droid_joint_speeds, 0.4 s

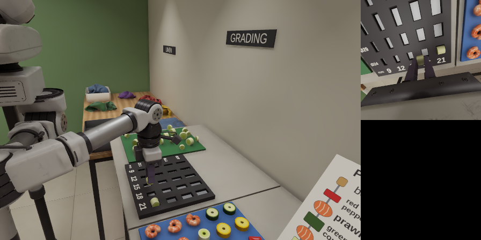R joints 99 94 -78 130 -79 96 32, 538 -200 70, 0 1 -100, 0 -100 -1, 17. Torso joints 634. Base. Camera 408 -770 492, 35 87 -36, 93 -36 3

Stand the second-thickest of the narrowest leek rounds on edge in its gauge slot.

[0.05, -0.04, -0.08, -0.02, -0.09, -0.03, -0.08, 0.87, 0.000, 0.000, 0.000, 0.000]
